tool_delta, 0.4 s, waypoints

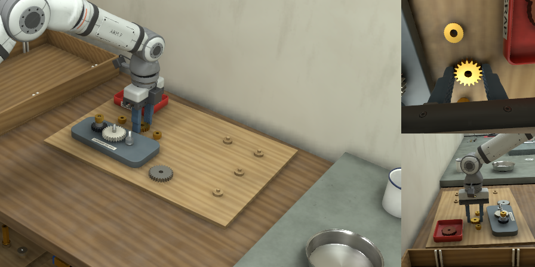R -70 921 1453, -1 100 0, 53 0 85, 39. Base. Camera 948, 5 54 84, 100 -9 0

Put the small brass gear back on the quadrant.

R500499494500500500490 B500500500
